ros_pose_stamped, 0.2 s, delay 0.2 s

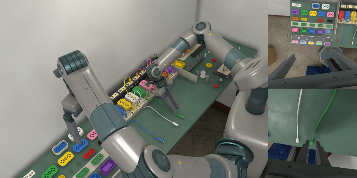R 436 -197 48, -54 8 -84, -14 -99 0, 24. L 523 379 522, 0 0 -100, 0 -100 0, 128. Base. Camera 68 801 1264, 38 -60 -70, -88 -48 -7
right_pose: {position: {x: 0.4360, y: -0.1969, z: 0.0484}, orientation: {x: -0.956, y: 0.067, z: 0.285, w: 0.020}}
right_gripper: {position: 0.0244}
left_pose: {position: {x: 0.5230, y: 0.3790, z: 0.5222}, orientation: {x: 1.000, y: 0.000, z: -0.001, w: 0.000}}
left_gripper: {position: 0.1280}
base: {forward: 0.0000, left: 0.0000, turn_left: 0.000}

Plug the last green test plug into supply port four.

right_pose: {position: {x: 0.4000, y: -0.1920, z: 0.0188}, orientation: {x: -0.922, y: 0.070, z: 0.381, w: 0.028}}
left_pose: {position: {x: 0.5235, y: 0.3789, z: 0.5219}, orientation: {x: 1.000, y: 0.000, z: -0.001, w: 0.000}}
base: {forward: -0.0001, left: 0.0001, turn_left: 0.000}
